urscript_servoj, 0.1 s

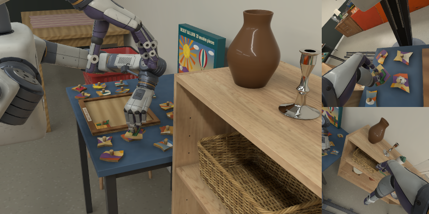R joints 52 132 -3 130 131 -75 27, 278 -333 419, 0 0 -100, 100 0 0, 96, tips 15 -12 123, 21 106 124, 4 106 125, -13 107 122, -28 104 102. L joints 65 27 -70 99 104 -89 -70, 411 24 73, 0 0 -100, 76 65 0, 1, tips 15 -34 124, 16 -56 126, 6 -44 66, -10 -41 58, -21 -40 53. Torso joints 599. Camera 108 -967 624, 34 84 -42, 93 -37 0
servoj([0.8997, 2.3097, -0.0602, 2.2619, 2.2896, -1.3112, 0.4724]) # right
rq_move(0) # right
set_thumb([0.015, -0.012, 0.123]) # right
set_index([0.021, 0.106, 0.124]) # right
set_middle([0.004, 0.106, 0.125]) # right
set_ring([-0.013, 0.107, 0.122]) # right
set_little([-0.028, 0.104, 0.102]) # right
servoj([1.1384, 0.4701, -1.2236, 1.7303, 1.8176, -1.5496, -1.2233]) # left
rq_move(252) # left
set_thumb([0.015, -0.034, 0.124]) # left
set_index([0.016, -0.056, 0.126]) # left
set_middle([0.006, -0.044, 0.066]) # left
set_ring([-0.010, -0.041, 0.058]) # left
set_little([-0.021, -0.040, 0.053]) # left
set_torso([0.599])

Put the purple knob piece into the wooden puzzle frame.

servoj([0.8994, 2.3095, -0.0608, 2.2606, 2.2887, -1.3122, 0.4708]) # right
servoj([1.0710, 0.6960, -1.1662, 1.9421, 1.7166, -1.3270, -0.8474]) # left
rq_move(255) # left
set_thumb([0.016, -0.044, 0.122]) # left
set_index([0.017, -0.047, 0.123]) # left
set_middle([0.006, -0.044, 0.064]) # left
set_ring([-0.010, -0.041, 0.057]) # left
set_little([-0.021, -0.041, 0.051]) # left
